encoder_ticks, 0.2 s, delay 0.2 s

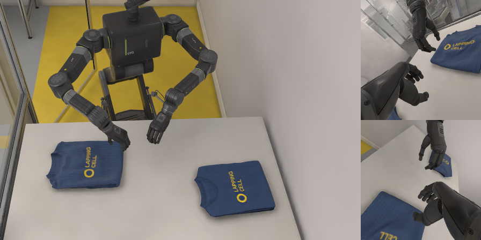R joints 85 46 -72 71 100 -79 -43, 560 -276 981, -7 -15 -99, 40 90 -17, 40, tips 15 20 124, 21 74 126, 4 74 125, -12 75 122, -28 77 110. L joints 90 14 -91 75 82 -39 8, 579 -96 974, 12 -17 -98, -55 81 -20, 40, tips 15 -19 124, 21 -74 125, 4 -74 125, -13 -74 122, -28 -77 109. Torso joints 291. Base. Camera 1646 -548 2465, -57 31 -76, 40 91 8
3013,2571,1224,2854,3182,1144,1561,40,15,20,124,21,74,126,4,74,125,-12,75,122,-28,77,110,3070,2211,1015,2904,2979,1600,2136,40,15,-19,124,21,-74,125,4,-74,125,-13,-74,122,-28,-77,109,291,0,0,2048

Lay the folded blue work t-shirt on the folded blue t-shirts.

3047,2526,1232,2728,3168,1124,1554,40,15,19,124,21,74,126,4,74,125,-12,74,122,-28,77,110,3092,2179,1037,2958,3005,1554,2127,40,15,-20,124,21,-74,125,4,-75,125,-13,-75,121,-28,-77,109,292,0,0,2048
